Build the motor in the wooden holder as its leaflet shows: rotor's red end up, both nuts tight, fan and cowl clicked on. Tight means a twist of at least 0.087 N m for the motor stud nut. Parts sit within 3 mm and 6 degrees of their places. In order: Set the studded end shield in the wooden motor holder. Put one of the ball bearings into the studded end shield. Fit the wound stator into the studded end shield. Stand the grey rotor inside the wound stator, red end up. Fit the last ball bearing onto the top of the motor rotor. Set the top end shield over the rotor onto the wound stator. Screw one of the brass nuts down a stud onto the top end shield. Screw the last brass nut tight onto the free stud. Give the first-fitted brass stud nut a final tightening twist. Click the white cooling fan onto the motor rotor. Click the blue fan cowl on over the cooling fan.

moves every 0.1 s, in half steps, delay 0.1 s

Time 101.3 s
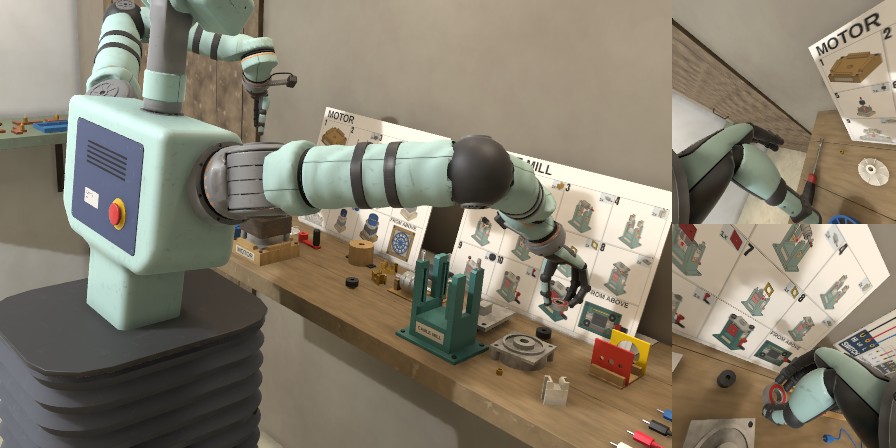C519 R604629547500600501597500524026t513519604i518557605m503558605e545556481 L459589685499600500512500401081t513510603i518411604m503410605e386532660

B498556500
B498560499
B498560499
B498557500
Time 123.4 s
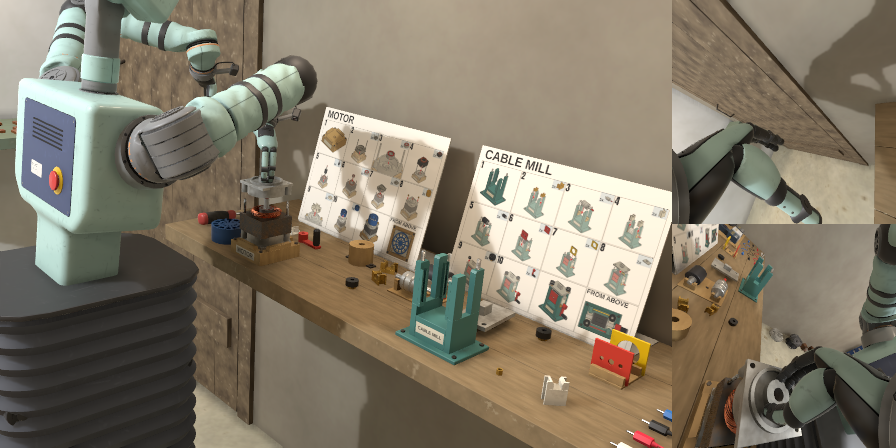C519 R468610649499600499512499401029t513519604i518560605m503561605e482549605 L423589723500600500512500401081t513510603i518411604m503410605e352532696

hold
hold
hold
hold
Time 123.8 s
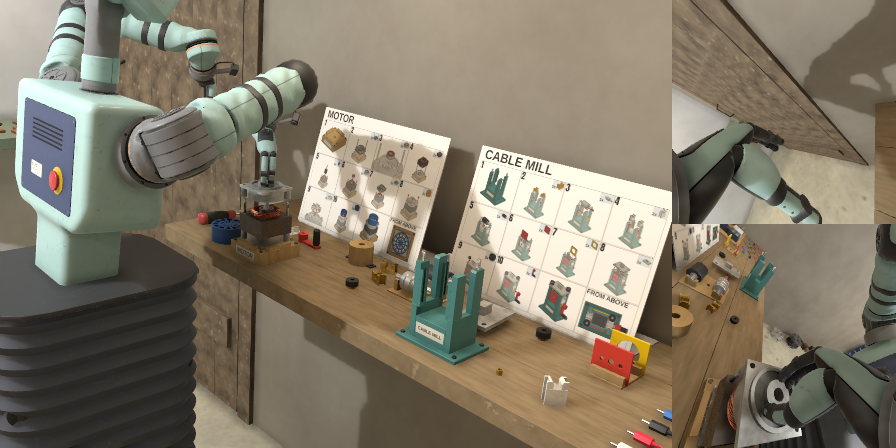C519 R468611649499600499512499401029t513519604i518560605m503561605e483551605 L423589723500600500512500401081t513510603i518411604m503410605e352532696

hold
R502496495
R503498492
hold
hold
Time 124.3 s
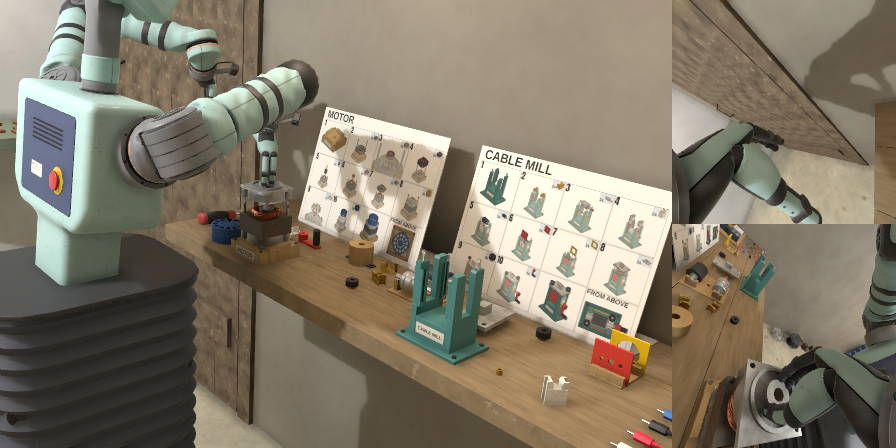C519 R469612649498600499512500401029t513519604i518560605m503561605e483551605 L423589723500600500512500401081t513510603i518411604m503410605e352532696

R499498498500502500500
R499500498
R498504496
R498508496
